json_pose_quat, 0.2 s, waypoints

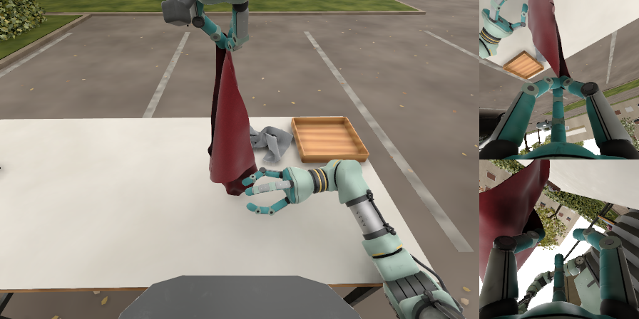R 434 -27 953, -17 98 -7, -98 -17 0, 51, tips 0 -34 147, 29 17 147, -29 17 147. L 490 18 1280, 50 0 -87, 0 100 0, 0, tips 0 8 148, 4 -2 145, -6 -6 149. Base. Head 0 45. Camera 107 -1 1397, 71 0 -71, 0 -100 0
{"right": {"position": [0.434, -0.027, 0.953], "rotation": [0.438, -0.561, 0.470, 0.521], "gripper": 0.051, "thumb": [0.000, -0.034, 0.147], "index": [0.029, 0.017, 0.147], "middle": [-0.029, 0.017, 0.147]}, "left": {"position": [0.490, 0.018, 1.280], "rotation": [0.256, -0.002, 0.967, -0.001], "gripper": 0.000, "thumb": [0.000, 0.008, 0.148], "index": [0.004, -0.002, 0.145], "middle": [-0.006, -0.006, 0.149]}, "base": [0.000, 0.000, 0.000], "head": [0.002, 0.784]}

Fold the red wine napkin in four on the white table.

{"right": {"position": [0.439, -0.017, 0.953], "rotation": [0.438, -0.565, 0.466, 0.521], "gripper": 0.052, "middle": [-0.030, 0.017, 0.147]}, "left": {"rotation": [0.256, -0.001, 0.967, -0.002], "gripper": 0.012, "thumb": [0.000, -0.010, 0.138], "index": [-0.013, 0.007, 0.134], "middle": [0.015, 0.008, 0.133]}, "head": [0.003, 0.784]}
